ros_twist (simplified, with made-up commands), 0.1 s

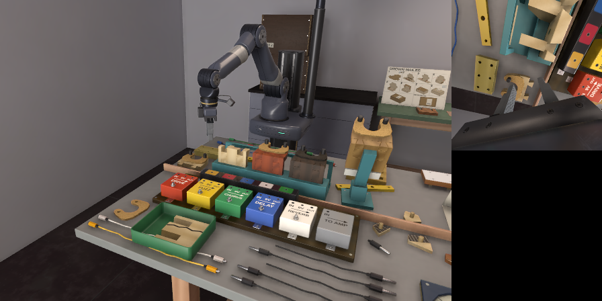R 626 -69 158, 0 1 -100, 81 58 0, 48. Base. Camera 1633 533 578, -82 -43 -38, -47 88 1

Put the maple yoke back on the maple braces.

twist: {linear: {x: 0.003, y: -0.108, z: -0.098}, angular: {x: 0.03, y: 0.02, z: -0.77}}
gripper: {position: 0.048}
cmd_vel: {linear: {x: 0.000, y: 0.000}, angular: {z: 0.00}}
